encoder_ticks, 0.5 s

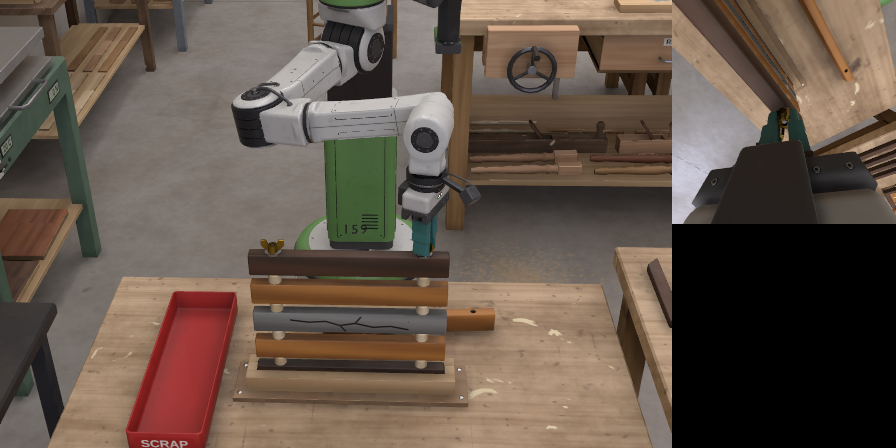R joints 30 87 -81 109 90 -100 -166, 832 145 1072, 0 0 -100, -90 43 0, 16. Torso joints 454. Base. Camera 2205 87 1967, -85 -6 -53, -6 100 -2
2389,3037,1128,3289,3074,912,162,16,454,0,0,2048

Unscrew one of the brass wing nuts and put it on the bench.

2390,3035,1128,3290,3072,912,135,47,454,0,0,2048
